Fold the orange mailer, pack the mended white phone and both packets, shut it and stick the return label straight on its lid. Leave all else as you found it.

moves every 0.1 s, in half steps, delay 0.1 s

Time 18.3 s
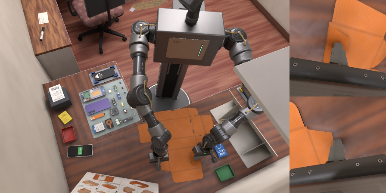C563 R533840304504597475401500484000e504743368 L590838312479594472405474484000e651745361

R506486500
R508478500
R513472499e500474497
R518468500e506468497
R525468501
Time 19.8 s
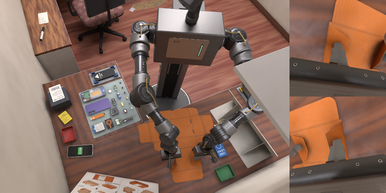C563 R555833307521595478403518484000e507740368 L590838312479594472405474484000e651745361

R510526499
R504518499
R501512499
hold
hold
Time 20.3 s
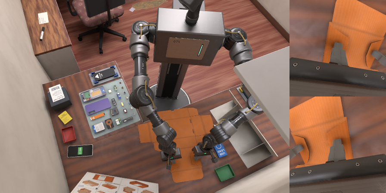C563 R557838308528594479405526485000e506746369 L590838312479594472405474484000e651745361

R493494498 L506496503
R486478496 L514482504
R476462495 L524464503
R475452496 L525452504
R476452497 L524450505
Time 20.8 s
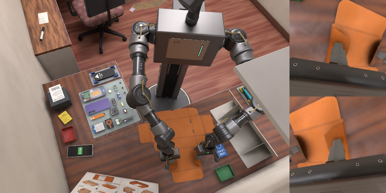C563 R554833307528594480405526485000e503742368 L593833313479594472405474484000e654742361

R483456505503498500500 L518458511501498501500
R494464535512496505500 L512462543514480506500e525470504
R506470570521494511500 L507464582528462510500
R522484596521494508500 L503474611530446513500
R533500608517496501500e482484500 L496486624529436514500
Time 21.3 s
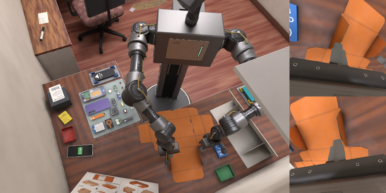C563 R552822317525596490404523484000e498733368 L597822325479596480411473463000e663734363

R535516608513498496500e474506502 L492500631528432516500
R536522605512498495500e477522502 L489508631526432514500
R537526607512496492500e479526503 L488512630526432514500
R539524600512498492500e487526504 L483508628525432513500
R537536583509498495500 L475512630524436508500
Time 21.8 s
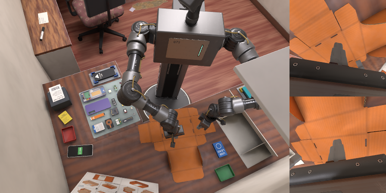C563 R562827346529596501405529484000e492734368 L595822360475596488457478413000e671739366

R535544557 L462514631522442504500
R526544535 L447518626521446500500e376500464
R516534518501500499500 L440522619521452497500e346490467
R508526506 L447534602519462494500e359516481
R501520501 L459548583517472492500e392546500
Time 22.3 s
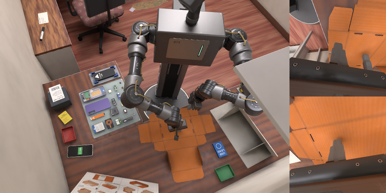C563 R570837357531595505406531485000e495744369 L583827394478597495506496400000e647742360

R500514500 L479548548512486495500e447548507
R503514500 L495540521507496496500
L501524507504500499500
R503510500
hold
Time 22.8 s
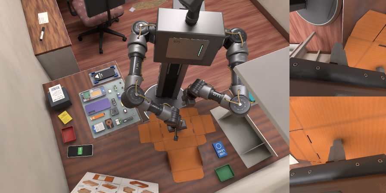C563 R569839357530595504406531485000e495746369 L579837404482598500516503401000e632752361

L500500497
hold
L501502499
L503512494
L506520489
L505520488
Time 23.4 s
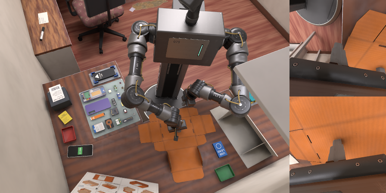C563 R569839357530595504406531485000e495746369 L579838403482598501515503401000e633753361

L503514489
L502506487
L504504483
L504502483
L502498487
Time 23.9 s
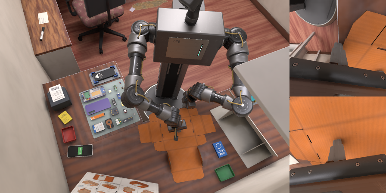C563 R569839357530595504406531485000e495746369 L579840401482598501515504401000e637755362

L502490490497500500500
L500482492494498500500
L499474490490498498500
L499468484487498498500e458446489
L500464479485498498500e451430488
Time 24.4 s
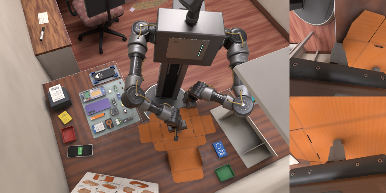C563 R570839357530595504406531485000e495746369 L580837399483599498516501401000e635752361

L503464476485498498500e457432491
L504466469487498498500
L506472462492498500500
L509482454
L511492450499500499500
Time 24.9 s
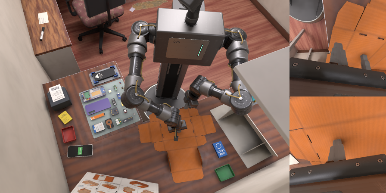C563 R570839357531595504406531485000e495746369 L581827392484598486518489402000e628736359

L510496445500500500500
L507502445503500500500
L508514447
L508524452
L508532461
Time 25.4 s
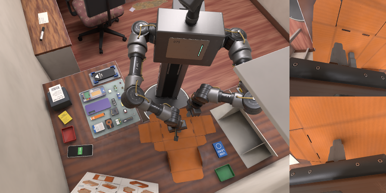C563 R570839357531595504406531485000e495746369 L583828378485598487518490402000e642736359

L506534471e527538506
L505536479e519540507
L504532486e514528504
L502520493
hold
